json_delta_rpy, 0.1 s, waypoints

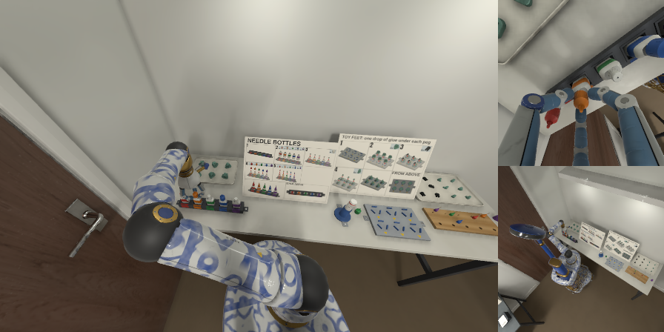R 479 288 875, -1 0 -100, -99 -10 1, 27, tips 0 -21 146, 19 10 147, -18 10 146. Base. Camera 18 135 1507, 67 -14 -73, -20 -98 0

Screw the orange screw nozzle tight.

{"arm": {"position": {"x": -0.3, "y": -0.4, "z": -0.6}, "thumb": {"thumb_x": 0.0, "thumb_y": 0.1, "thumb_z": 0.0}, "index": {"index_x": -0.2, "index_y": 0.0, "index_z": 0.0}, "middle": {"middle_x": -0.5, "middle_y": -0.1, "middle_z": 0.0}}, "base": {"forward": 0.3, "left": 0.4, "turn_left": 0.0}}
